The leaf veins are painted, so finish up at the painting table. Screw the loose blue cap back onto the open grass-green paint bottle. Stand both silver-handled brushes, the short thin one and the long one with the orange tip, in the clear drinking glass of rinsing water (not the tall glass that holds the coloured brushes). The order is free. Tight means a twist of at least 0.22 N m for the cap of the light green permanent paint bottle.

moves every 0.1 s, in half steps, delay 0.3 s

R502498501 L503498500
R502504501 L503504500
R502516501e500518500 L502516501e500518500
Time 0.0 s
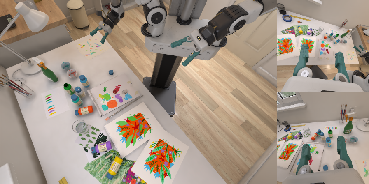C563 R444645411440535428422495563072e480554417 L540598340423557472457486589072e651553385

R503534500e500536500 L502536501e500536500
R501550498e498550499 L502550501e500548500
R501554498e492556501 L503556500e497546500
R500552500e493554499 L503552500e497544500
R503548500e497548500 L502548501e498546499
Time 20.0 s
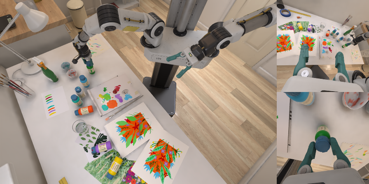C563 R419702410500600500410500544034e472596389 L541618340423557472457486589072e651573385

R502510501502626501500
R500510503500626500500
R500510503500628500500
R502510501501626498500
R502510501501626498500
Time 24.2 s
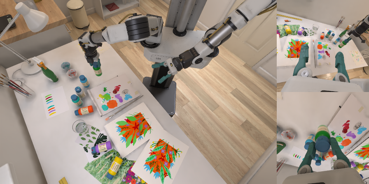C563 R439679389500600500599500487034e504589366 L525642349412539474467488594072e618562382

R540488460501424498500 L461578533490506512500e465628393
R542486460500420500500 L457578532489506514500e500680388
R546486452498414499500 L452580525489504517500e518716404
R551484446498406499500 L441580519489506520500e508716442
R555482441500396500500 L423580513488508521500e487706482
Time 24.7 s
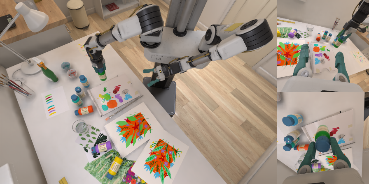C563 R449676378500600501584500554034e515581369 L515662355406525477474492596072e607585350

R559482439500386500500 L404578505487508523500e477696510
R560482438500386500500 L397564494488506518500e471670530
R556482443501392498500 L398546487492504514500e456626539
R545484454500416500500 L401524482e441570535
R532490469498442499500 L408510483498500503500
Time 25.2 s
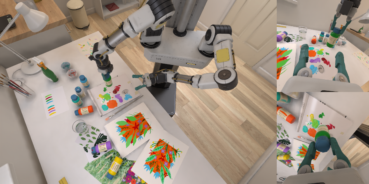C563 R461673364499600500518500598034e524573376 L497681359402507480480497598072e606635338

R517494485498472499500 L420500485
L435500489500500500500
L458498492
R502498501500500500500 L477498494500500500460
L491496498500500500460
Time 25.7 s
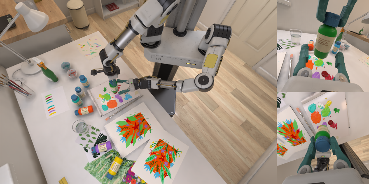C563 R471670354500600500456500590034e527569381 L473687355402500481481500598072e592652346

L497498500500500500460
R503496502 L502498501500500500460
L500498503500500500460
L503498502500500500490
L500498503500500500490
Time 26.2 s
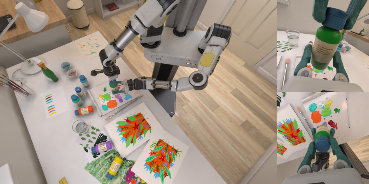C563 R471670354500600500455500589034e527570381 L467687353402500481481500598045e586652348

L502498501500500500490
hold
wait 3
R502496501500542500500
R502498501500586500500
R503498500500612500500
